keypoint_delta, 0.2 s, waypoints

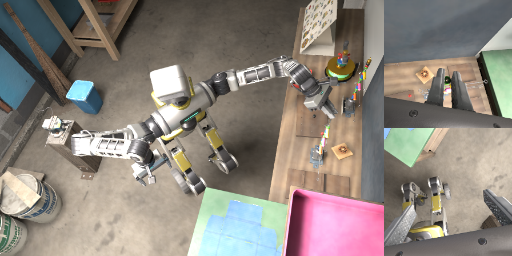R -339 1034 452, 0 100 0, -83 0 -56, 110. L 354 1011 636, 58 71 -41, -58 0 -82, 12. Base. Camera 1388, -16 84 52, 98 19 0

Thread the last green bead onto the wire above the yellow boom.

R500500500 L501502497503500505498500497 B500500500
